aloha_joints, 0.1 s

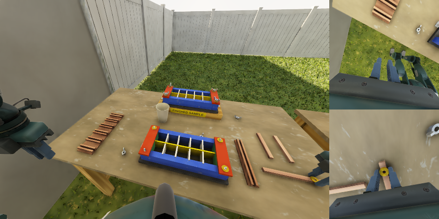R joints 96 96 -121 80 -86 65 -93, 297 -633 24, 1 1 -100, -97 24 -1, 25. L joints 124 93 -111 131 -83 101 39, 297 369 214, 0 0 -100, -1 -100 0, 17. Torso joints 455. Base. Head 0 38. Camera 116 0 533, 79 0 -62, 0 -100 0
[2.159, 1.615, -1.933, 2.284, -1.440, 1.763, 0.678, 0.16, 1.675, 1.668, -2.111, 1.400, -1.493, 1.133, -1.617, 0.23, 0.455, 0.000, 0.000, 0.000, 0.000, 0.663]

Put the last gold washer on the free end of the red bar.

[2.159, 1.615, -1.933, 2.285, -1.440, 1.763, 0.678, 0.16, 1.679, 1.673, -2.101, 1.405, -1.499, 1.145, -1.616, 0.00, 0.455, 0.000, 0.000, 0.000, 0.000, 0.663]
